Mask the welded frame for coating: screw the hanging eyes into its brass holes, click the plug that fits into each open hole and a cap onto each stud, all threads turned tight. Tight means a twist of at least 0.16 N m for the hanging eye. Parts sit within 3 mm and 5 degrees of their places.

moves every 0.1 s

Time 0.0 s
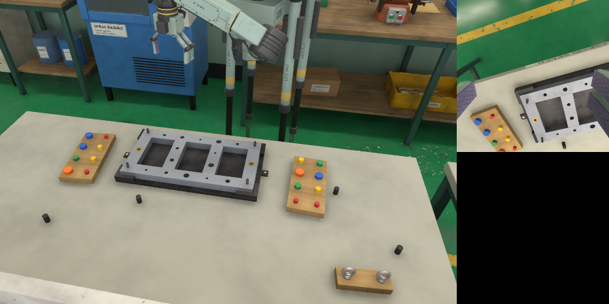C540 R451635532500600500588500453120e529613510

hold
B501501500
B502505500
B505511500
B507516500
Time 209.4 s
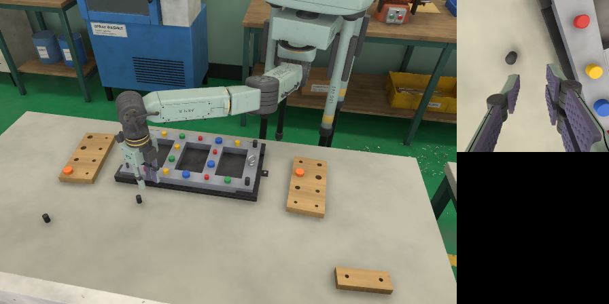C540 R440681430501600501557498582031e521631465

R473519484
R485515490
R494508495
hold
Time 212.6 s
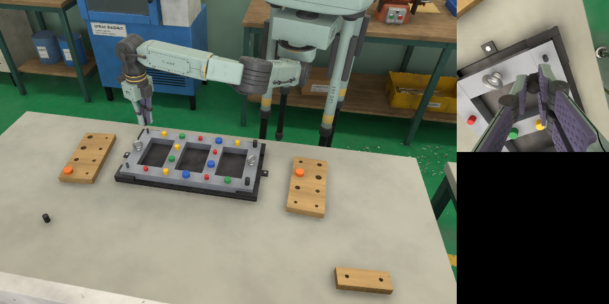C540 R428671492500600500557500582012e516620472

R499517520
R500512509
hold
R500500500
hold
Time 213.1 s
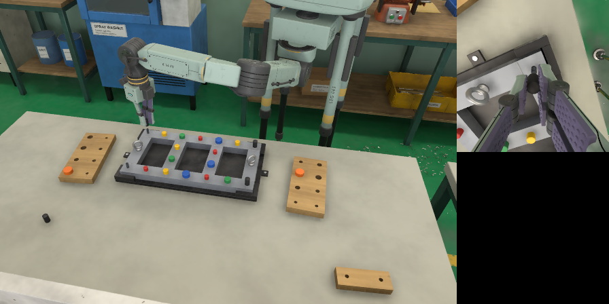C540 R428676497500600500557500582012e514621472

R500501500
R500505501
R500510501
R499514501
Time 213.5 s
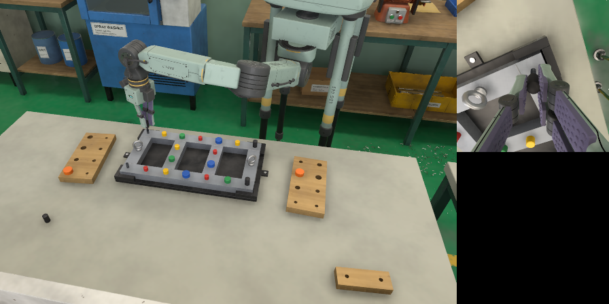C540 R428679497500600500557500582012e514622471

R499515500
R500514500
R500513500
R500511500
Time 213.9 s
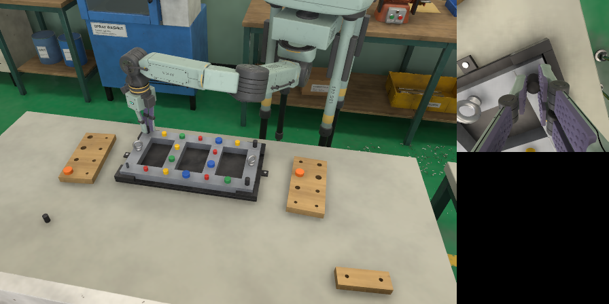C540 R428684497500600500557500582012e514625471

R500509500
R500508500
R500510500
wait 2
R500504500
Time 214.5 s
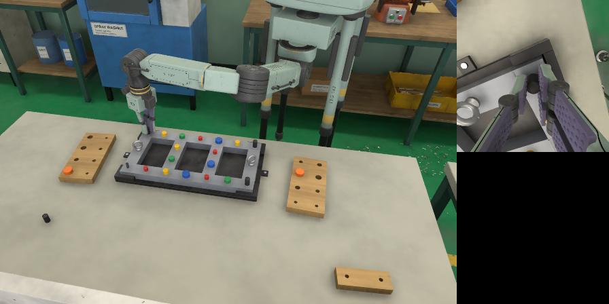C540 R428685498499600500557500582012e514625470

R500499500
R500498500
hold
hold
